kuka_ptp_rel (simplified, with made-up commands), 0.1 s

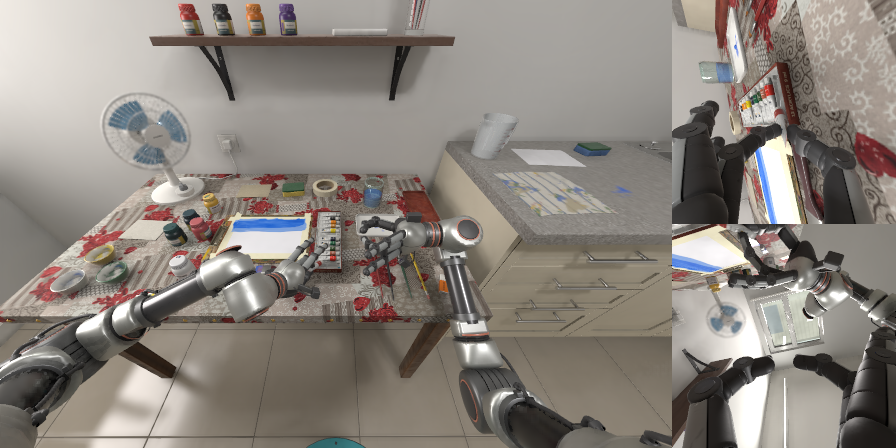R joints 21 8 -4 97 -82 86 36, 509 -57 199, 0 100 0, -99 0 15, 19, tips 0 -19 129, 23 98 133, 0 17 131, -23 98 133. L joints 37 41 -55 127 -158 64 -138, 529 76 40, 72 -40 -57, -50 28 -82, 3, tips 0 11 144, 23 -79 145, 0 -10 146, -23 -79 145. Torso joints 583. Base. Head 0 42. Camera 134 0 570, 74 0 -67, 0 -100 0

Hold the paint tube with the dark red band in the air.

R: PTP_REL {A1 0.02, A2 -0.19, A3 -0.10, A4 0.00, A5 -0.21, A6 -0.06, A7 8.10}
R: GRIP(17.9)
L: PTP_REL {A1 0.69, A2 0.66, A3 0.76, A4 -0.32, A5 3.36, A6 -1.02, A7 -0.03}
L: GRIP(0.0)
